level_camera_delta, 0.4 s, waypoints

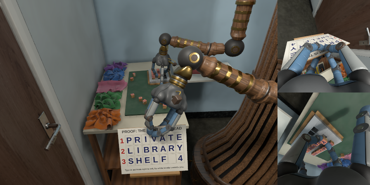R 109 630 1175, -12 98 16, -99 -12 0, 19, tips 0 -19 179, 135 0 167, 0 20 179, -141 0 162. L 11 456 432, -50 76 -41, -61 -65 -46, 4, tips 0 12 175, 11 0 175, 0 -12 176, -11 -1 176. Base. Camera 1484, -5 55 83, 100 8 0

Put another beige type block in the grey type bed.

R501507500500500500485t500502499i506500495m500497498r500500500 L500499500500500500496t495479484i465481469m517538466r533515472 B500500500
